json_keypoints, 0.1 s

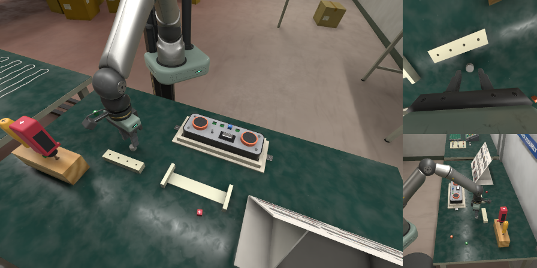R 483 -366 44, 1 0 -100, -92 -40 -1, 40. Base. Camera 933 -393 550, -53 38 -76, 52 85 6
{"arm": {"points": [482.5, -366.4, 163.5, 510.6, -354.4, 43.7, 455.7, -378.1, 43.4]}, "base": [0.0, 0.0, 0.000]}

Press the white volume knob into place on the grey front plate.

{"arm": {"points": [483.1, -367.7, 148.5, 511.1, -355.7, 28.7, 456.3, -379.4, 28.4]}}
